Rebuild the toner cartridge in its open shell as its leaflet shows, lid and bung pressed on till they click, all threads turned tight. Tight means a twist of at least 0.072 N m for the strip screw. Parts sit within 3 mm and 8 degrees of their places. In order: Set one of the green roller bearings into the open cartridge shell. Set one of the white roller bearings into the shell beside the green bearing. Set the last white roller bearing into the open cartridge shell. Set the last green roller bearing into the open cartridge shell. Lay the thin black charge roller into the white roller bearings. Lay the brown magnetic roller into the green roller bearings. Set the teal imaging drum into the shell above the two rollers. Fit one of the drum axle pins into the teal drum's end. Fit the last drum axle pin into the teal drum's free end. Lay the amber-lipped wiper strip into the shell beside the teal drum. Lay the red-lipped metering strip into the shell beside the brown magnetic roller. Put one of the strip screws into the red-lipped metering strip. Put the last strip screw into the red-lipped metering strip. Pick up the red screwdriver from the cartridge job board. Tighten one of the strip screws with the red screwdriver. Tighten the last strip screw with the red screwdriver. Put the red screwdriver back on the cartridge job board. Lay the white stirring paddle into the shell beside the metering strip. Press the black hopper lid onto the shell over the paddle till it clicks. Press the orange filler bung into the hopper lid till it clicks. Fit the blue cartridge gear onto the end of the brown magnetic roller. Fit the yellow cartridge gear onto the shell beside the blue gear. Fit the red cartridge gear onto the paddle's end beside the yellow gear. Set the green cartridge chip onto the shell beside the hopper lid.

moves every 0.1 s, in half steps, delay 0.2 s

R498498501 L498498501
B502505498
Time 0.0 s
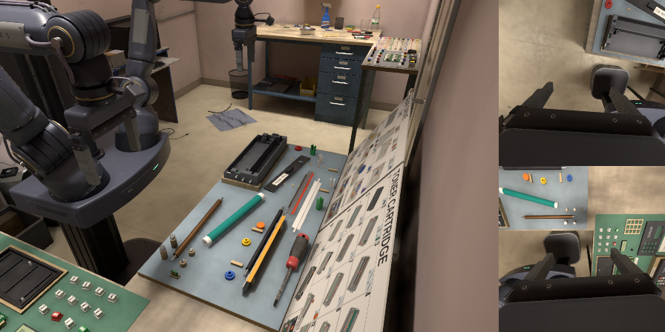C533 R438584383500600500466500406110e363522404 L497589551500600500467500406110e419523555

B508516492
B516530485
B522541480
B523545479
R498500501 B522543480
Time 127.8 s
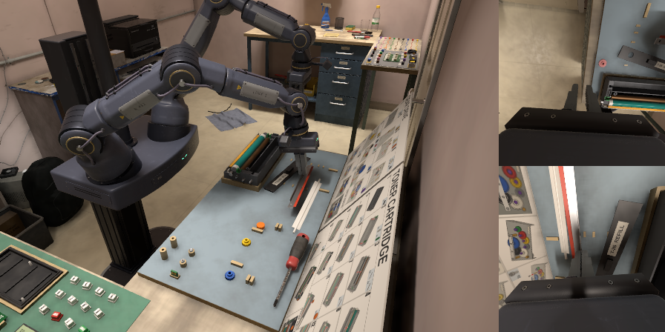C533 R540643464518598491405519525001e459557449 L544620532499600500459499409014e477534561

R457452510488406512500e481476467
R457464510488406512500
R457468512490406511500
R455474511492406512500
R455478511492406512500
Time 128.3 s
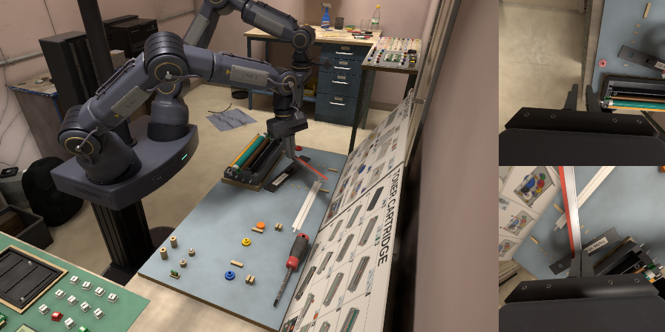C533 R529632467513599494418507443001e453549441 L544620532499600500459499409014e477534561

R455482511491406510500
R457484512493406510500
R457490512495406509500e493502470
R458494510495406509500
R458498510497404508500
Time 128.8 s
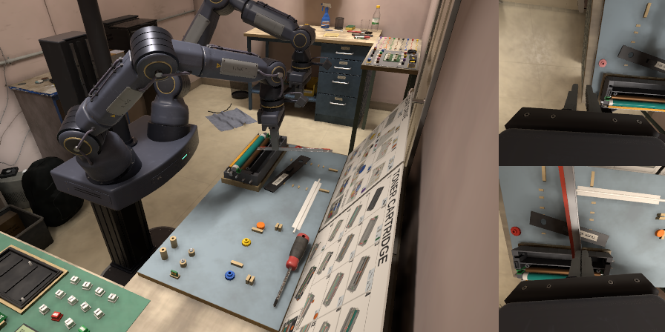C533 R518627471507600496492497400001e449547434 L544620532499600500459499409014e477534561

R457502510497404508500
R458510510499404507500
R465516509499408507500
R470528507501416506500e511526475
R475534507502432505500e515528478
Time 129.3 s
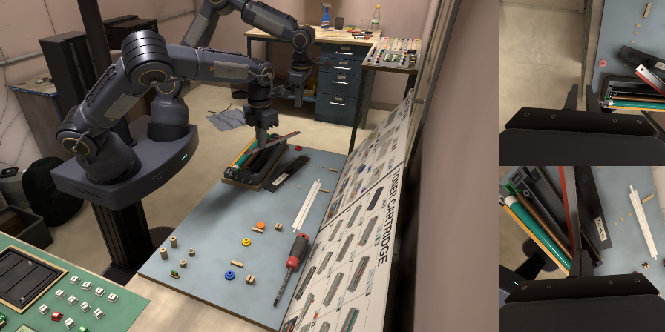C533 R508629473502600498573497431001e447548428 L544620532499600500459499409014e477534561

R484530503502460504500e512520488
R492520501
R496514500500498500500
R497508499
hold
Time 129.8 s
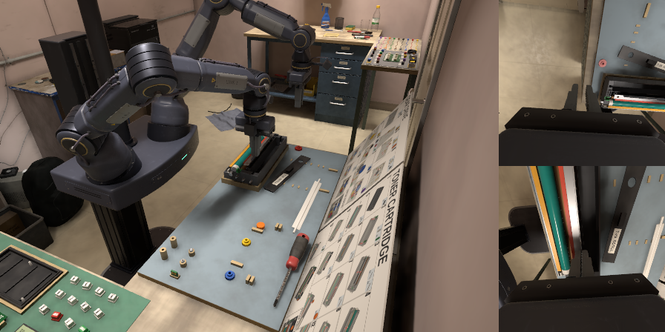C533 R504636475500600499591500459001e450552425 L544620532499600500459500409014e477534561

hold
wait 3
R498504501
R498510501502500499500
R498512501
R499512498
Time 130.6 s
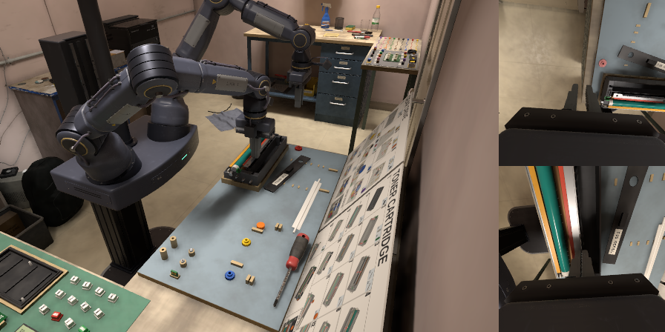C533 R505639475500600500591500458001e450553425 L544620532499600500459500409014e477534561

R497508499
R497504499
hold
hold
hold
hold
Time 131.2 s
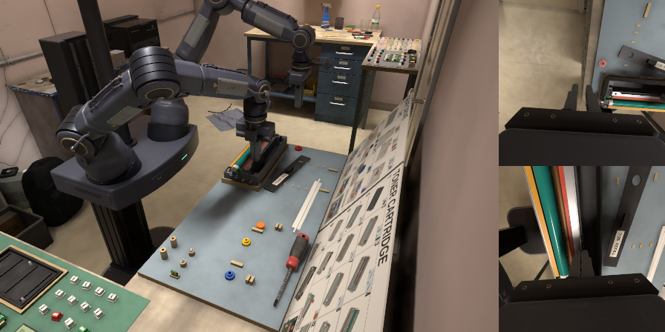C533 R505640475500600500591500458001e451554424 L544620532499600500459500409014e477534561

R497498499500500500511
hold
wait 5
R499492498
R497486497499500498503
R491476484499502498500
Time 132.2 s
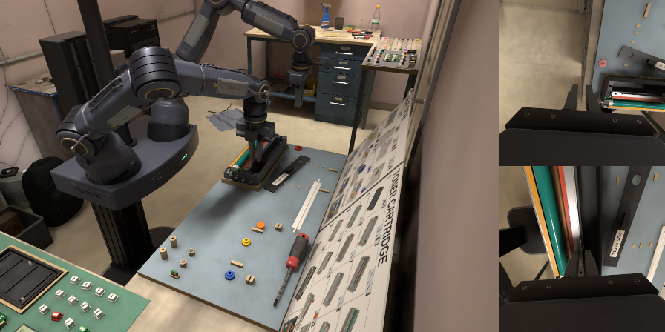C533 R505640475500600500591500458012e451554424 L544620532499600500459500409014e477534561

R483468466500506500500
R469472435500512500500
R454478406500516500500
R446486386500518500500e424472431
R443492381500520500500e419478435
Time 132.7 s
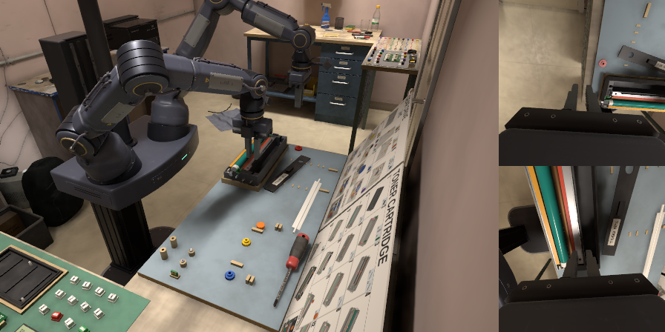C533 R499634461501600500587499451015e440547416 L544620532499600500459499409014e477534561

R441498375501520502500e414478444
R442500377501520502500e416478454
R441506375500520500500e417482460
R442510379500520500500e424486470
R442514377498520501500e430492476
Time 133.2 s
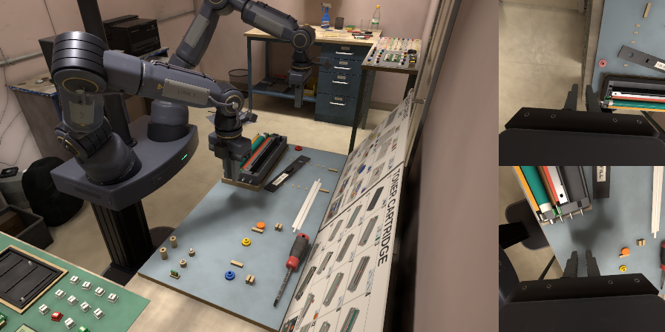C533 R485633432501600500578500437015e417541402 L544619531499600500459499409014e477534561

R443516381498520501500
R445522384500520500500
R450528395500520500500
R462530418500516500500
R474528446498512501500
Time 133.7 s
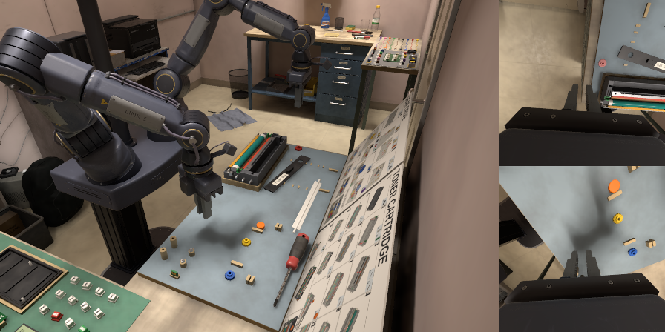C533 R468639397501600501563500423015e401539397 L544619531499600500459500409014e477534561

R485524472498508501500
R493520490
R497512497
R498506501
hold
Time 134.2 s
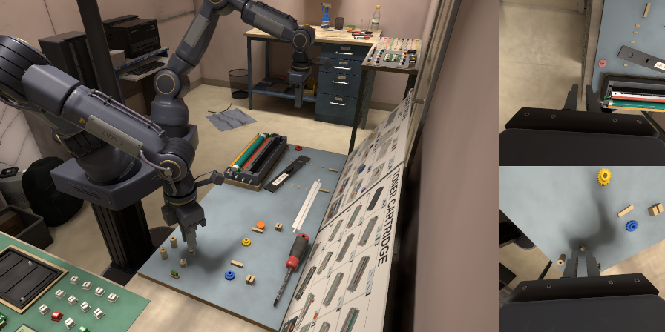C533 R465645390500600500558500419015e400542394 L544619531499600500459500409014e477534561

hold
hold
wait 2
R500512500
R501522502
R501524502
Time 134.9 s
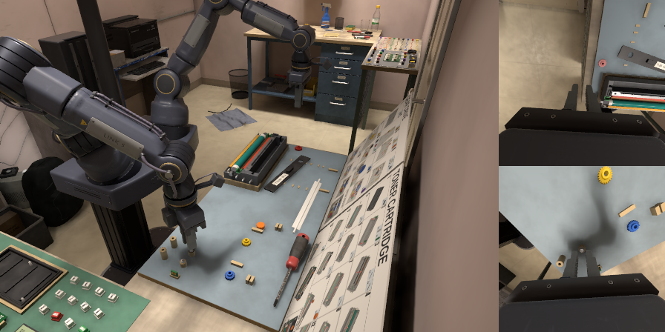C533 R465646390500600500559500419015e401542394 L544619531499600500459500409014e477534561

R498518501
R498510501
hold
hold
R498498501500500500485
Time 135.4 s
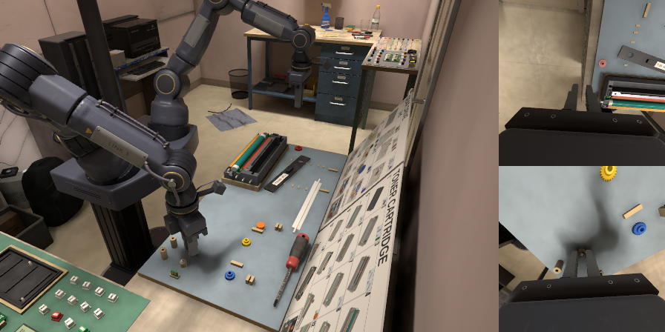C533 R465651390500600500559500419015e403544393 L544619531499600500459500409014e477534561

hold
hold
hold
hold
hold
R498494501
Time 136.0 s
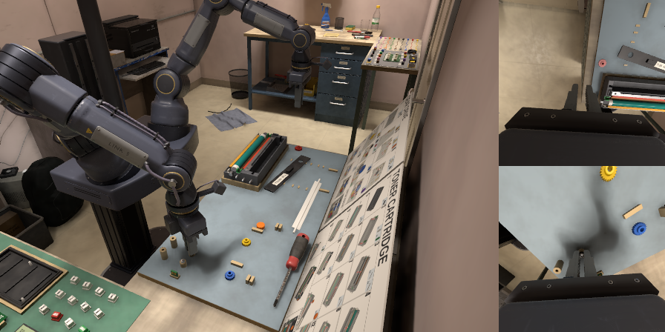C533 R465651390500600500559500419007e403544393 L544619531499600500459500409014e477534561

R498486501
R498468501
R501454506
R513444536500494500500
R529444570500486500500e508484518
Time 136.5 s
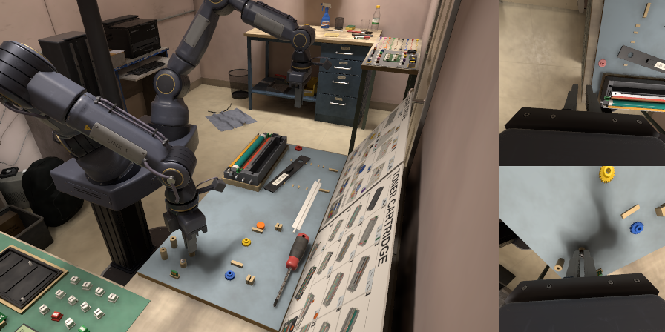C533 R465645390500600500559500419007e400541395 L544619531499600500459500409014e477534561

R541450598500480500500e525490517
R544462610500478500500e540496517
R549472621500478500500e554502518
R549478621500478500500
R550482618502478499500
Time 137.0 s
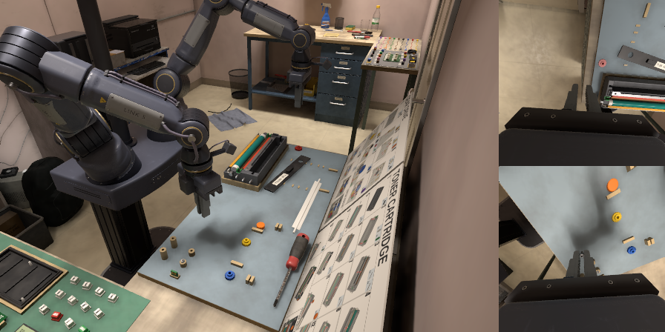C533 R476633415500600499571500430007e408539400 L544620531499600500459500409014e477534561

R551486620502478499500
R549492621500478500500
R548496619500478500500
R546502609502480499500e579528540
R540510596502480499500e572530538
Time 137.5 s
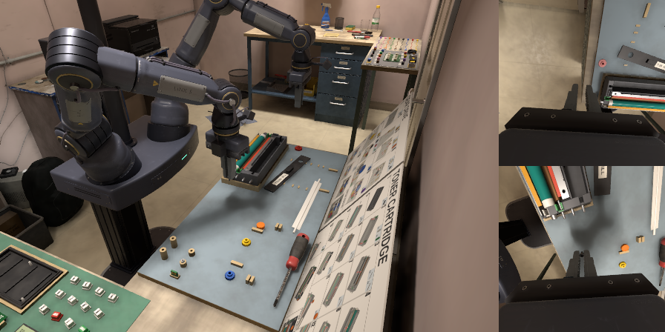C533 R489630444500600499583500445007e428542409 L544620531499600500459500409014e477534561

R529516570501482497500e554526533
R516518547499488498500e539520524
R509516525500494500500
R502516510
R498512501
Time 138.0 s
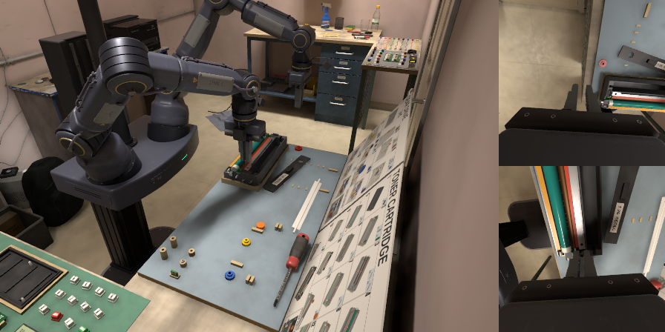C533 R498634465500600500591500458007e442548417 L544619532500600500459500409014e477533561

R497506499
hold
hold
hold
hold
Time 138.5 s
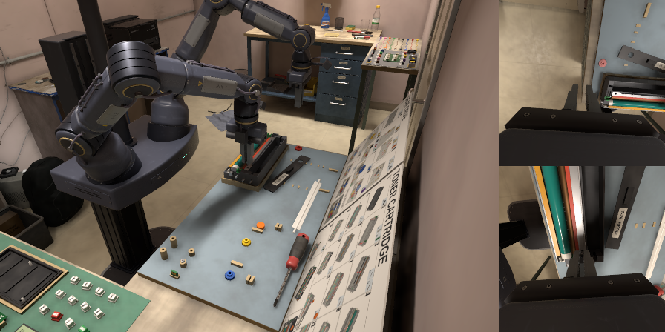C533 R498636465500600500591500458007e443549417 L544620532499600500459500409014e477534561

hold
R497504499501498497500
R499510498
R498510496
R497506499
R497502499
R497500499
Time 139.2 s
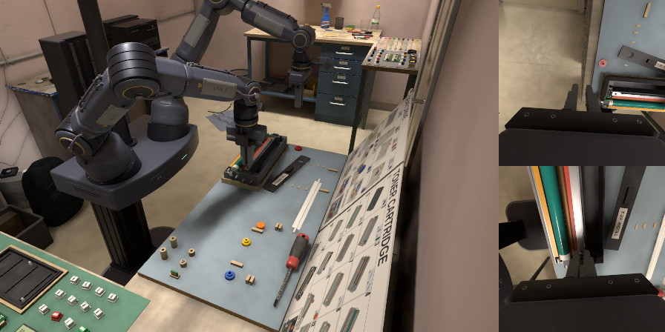C533 R498638464501600500591499459007e443550416 L544620532499600500459500409014e477534561

R497500499
R498500501
hold
R496500502
hold
R496500500
R497498497
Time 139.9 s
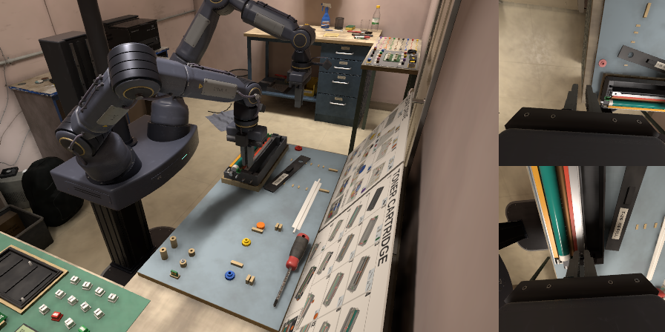C533 R498639465501600500591499459007e443550416 L544620532499600500459500409014e477534561

R498498496
R499500498
R500500500
R499500503
hold
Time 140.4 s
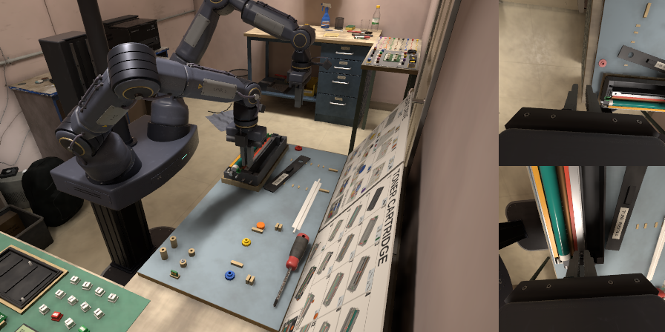C533 R498639464501600500591500459007e443550416 L544620532499600500459500409014e477534561

R496502502
R496502500
R496504500
R497506499
R499506498
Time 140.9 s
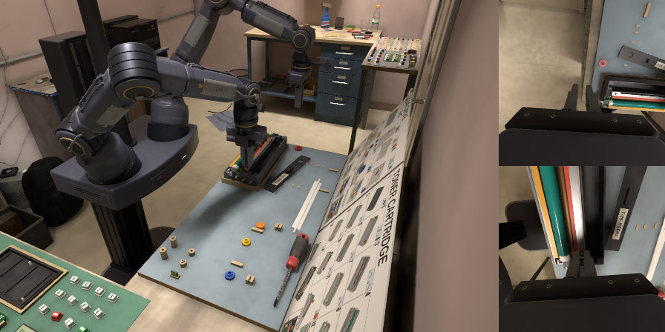C533 R498639465501600500591499459007e444550417 L544620532499600500459500409014e477534561

hold
R497500499
hold
hold
R497498499500500500510
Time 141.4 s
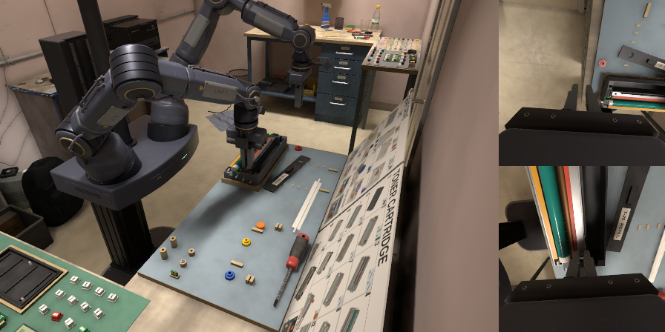C533 R498640465501600500591500459007e444551416 L544620532499600500459500409014e477534561

R497498499500500500506
hold
hold
hold
hold
hold
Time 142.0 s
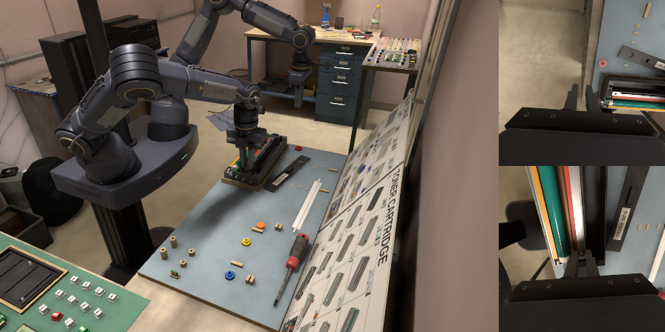C533 R498640465501600500591500459013e444551416 L544620532499600500459500409014e477534561

hold
R497494499 L502498510
R497486497 L509498525
R494472492500502500500 L516498547
R488462477500506500500 L523498562
R475464443500514500500 L525498561
R461474410500524500500 L520498550501500497500
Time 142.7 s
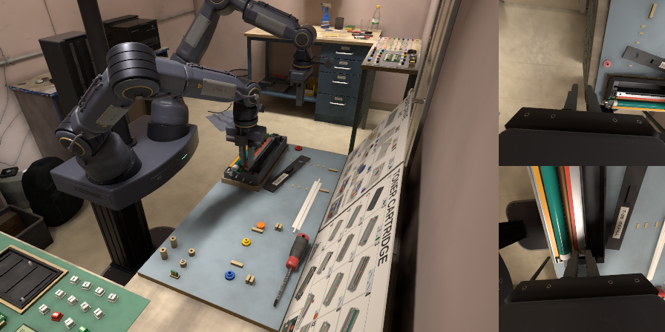C533 R498636463500600500591500458013e441548415 L547619539499600500459500409014e478535564

R451484388500530500500 L511496535
R444492378500532500500e413476451 L505496522
R443500376500530500500e415482456 L502498510
R444504374500530500500e417484466
R445508376500530500500e426486476
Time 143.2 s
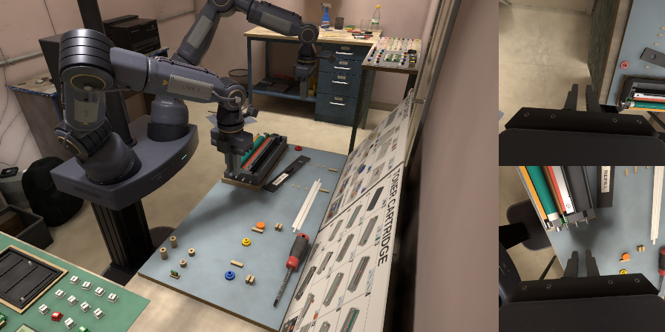C533 R486632437501600500578500437013e419540404 L552619549500600500459500409014e479536566

R443512374498532501500e432490480
R443516376500532500500
R447520379500530500500
R449524385498530501500
R454528396498530501500
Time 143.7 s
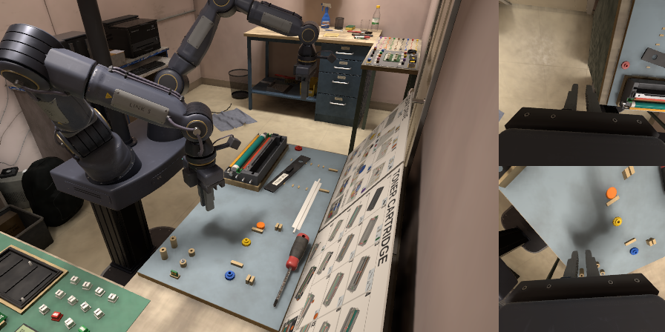C533 R470636400501600500554500416013e401538399 L552619549500600500459500409014e479536566

R464532422500526500500
R476532450500518500500
R488526473500510500500
R495520489
R497512499
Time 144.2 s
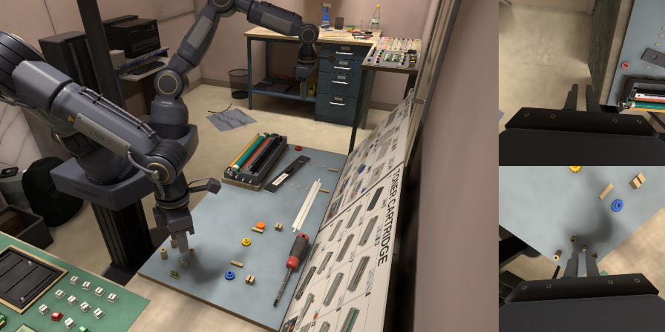C533 R461643382501600500537500407013e397541395 L552619549500600500459500409014e479536565

R498506501
hold
hold
hold
hold
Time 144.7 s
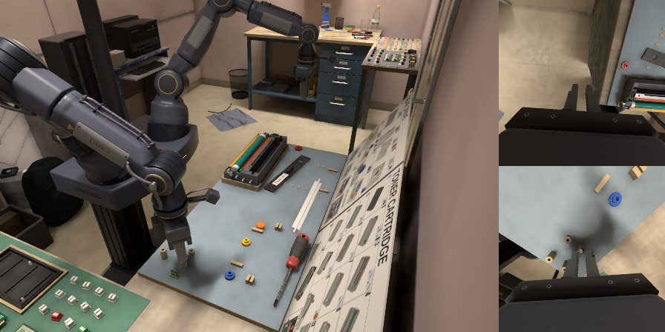C533 R461646381501600500536500407013e398542394 L552619549500600500459500409014e479536565

hold
R499510503498502501500
R498522505
R498524505
R499518503
R498510501
hold
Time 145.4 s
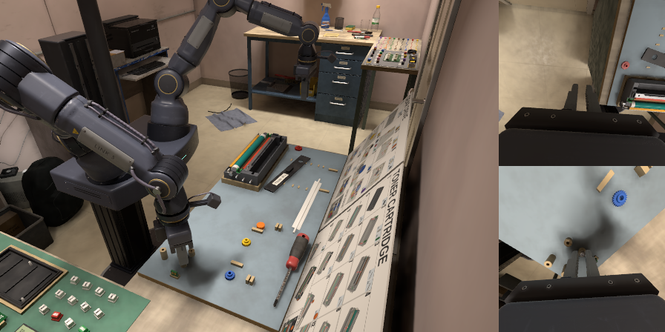C533 R461650382500600500535500406013e400543393 L552619549500600500459500409014e479536565

hold
R500498500500500500487
hold
R498498501
hold
hold
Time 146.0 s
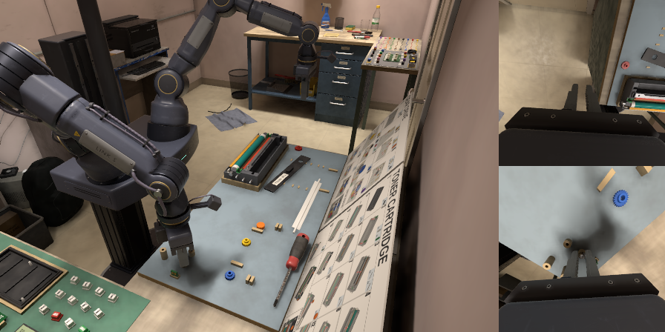C533 R462651382500600500535500406008e400544393 L552619549500600500459500409014e479536565

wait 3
R498494501
R498484501
R498466501
R501450506
R514446537500494500500
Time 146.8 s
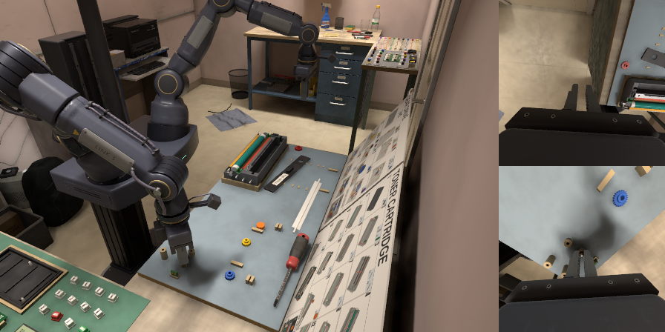C533 R461649382500600500535500407008e399542394 L552619549500600500459500409014e479536565

R530450574500488500500e509484520
R542460601500482500500e523490518
R548470614500480500500e538496516
R551478622500480500500e550502515
R551482622500480500500
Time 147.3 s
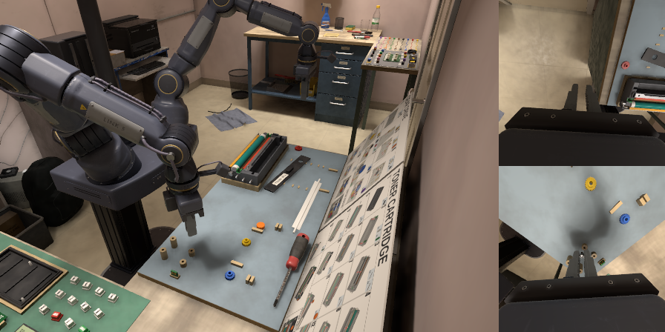C533 R469636398500600499544499410008e402538400 L552619549500600500459500409014e479536565

R550484620500480500500
R552486623502480499500
R551490620502480499500
R552490623500480500500
R551492622500482500500e584524542
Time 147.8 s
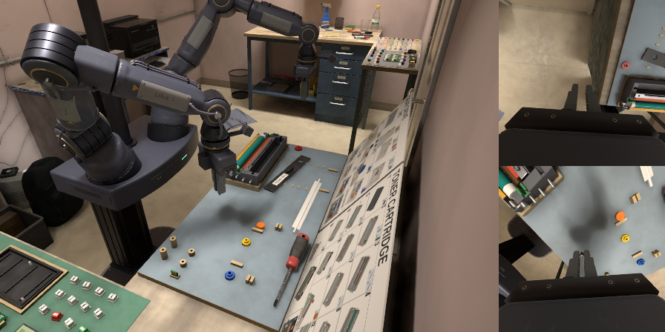C533 R484632431500600499560499420008e420540406 L552619549500600500459500409014e479536565

R551494622502482499500e584528548
R550496618502480499500e580530557
R551496622500480500500e580532568
R551498622500480500500e575534576
R551500620501480497500e569536583
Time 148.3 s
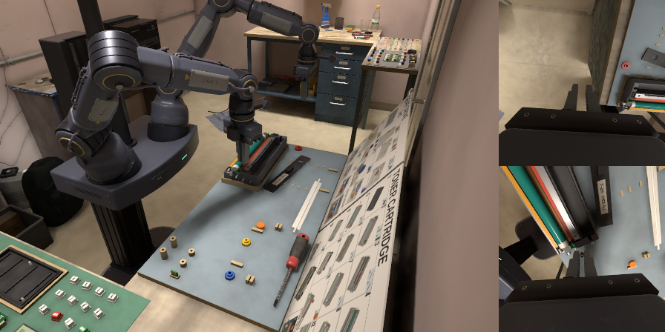C533 R498631464499600499574500433008e443547420 L552619549500600500459500409014e478536565

R550502618501480497500e563542588
R549504616502480499500
R546508609500480500500
R539512594499480498500
R531514571501482497500
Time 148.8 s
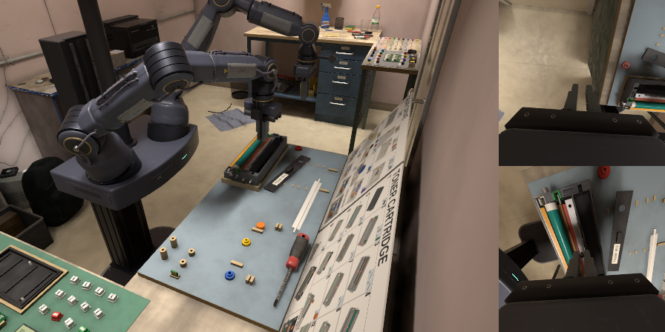C533 R513631496499600500585501448008e459558446 L552619549500600500459500409014e478536565

R521514548501488497500
R510514524502494499500
R502514510
R498510501
R497506499
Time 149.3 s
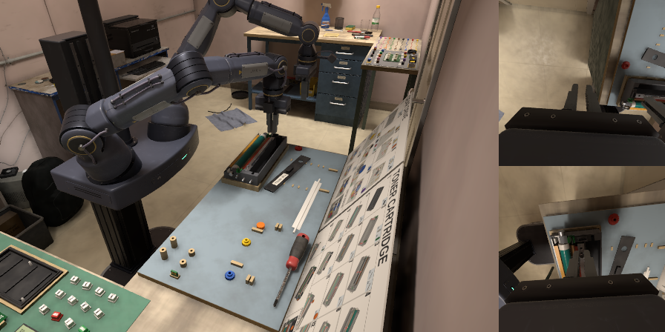C533 R520636511499600500591500458008e463566458 L552619549500600500459500409014e478536565

hold
hold
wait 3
R496502500499498498500
R493504499
R493504499
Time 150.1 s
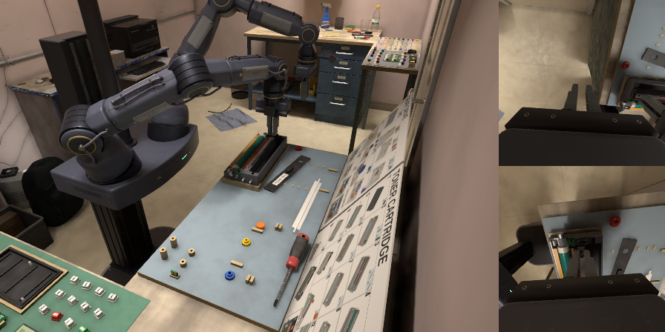C533 R520637511500600500591500458008e464566458 L552619549500600500459500409014e478536565

R497504497
hold
hold
hold
R497500497
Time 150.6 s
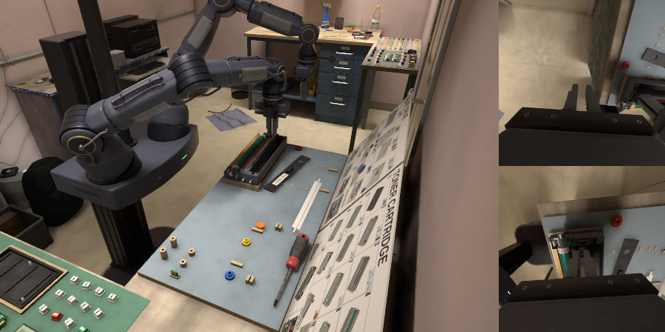C533 R519639511500600499591499459008e464566457 L552619549500600500459500409014e479536565

R495500498
hold
R496498500
R498498501
R500500500
R499500498
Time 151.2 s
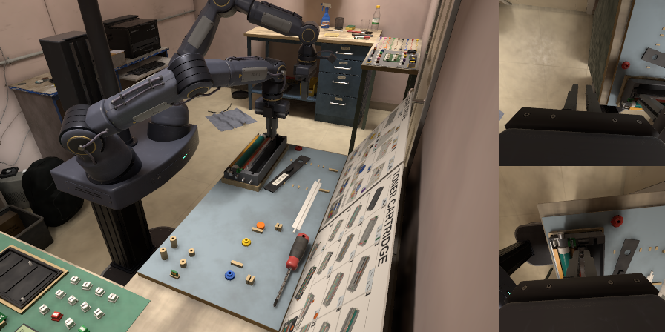C533 R519639511500600499591499459008e464566457 L552619549500600500459500409014e478536565

hold
R497500497
R495500498
R496502500
hold
R497506499
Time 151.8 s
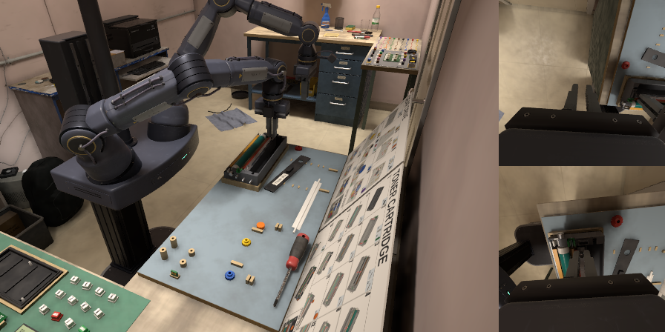C533 R519639511500600499591499459008e464566457 L552619549500600500459500409014e479536565

R497508499
R497510499
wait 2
R499506498
R499502498
hold
R498502501
hold
